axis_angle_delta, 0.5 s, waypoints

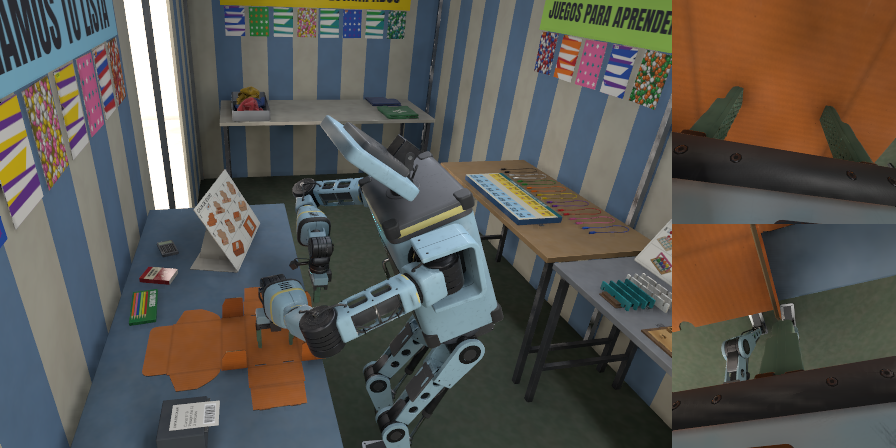R 314 -139 44, 4 0 -100, 4 -100 1, 0. L 466 32 15, 0 0 -100, -100 -4 0, 85. Base. Camera 508 1204 1041, -16 -87 -46, -99 17 4

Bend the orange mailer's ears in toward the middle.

right position: 1.1 -0.1 0.2
left position: -0.1 0.1 -1.5; rotation: 0.07 0.98 0.17 0.5; gripper: 8.6
